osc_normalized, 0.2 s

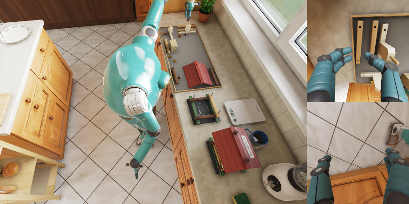R 2 -435 414, 1 0 -100, 0 100 0, 126, tips 0 -75 146, 12 74 147, -12 74 147. L 332 743 998, -2 4 -100, 15 -99 -4, 29, tips 0 24 145, 12 -23 146, -12 -22 147. Base. Camera 149 -631 1866, -4 50 -86, 100 8 0

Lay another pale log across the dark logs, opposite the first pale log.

[0.000, 0.000, 0.000, 0.000, 0.000, 0.000, -1.00, 0.000, 0.000, 0.000, 0.000, 0.000, 0.000, 0.000, 0.000, 0.000, -0.001, 0.008, -0.150, 0.000, 0.000, 0.000, 0.54, 0.000, 0.000, 0.000, 0.000, 0.000, 0.000, 0.000, 0.000, 0.000, 0.000, 0.000, 0.000]
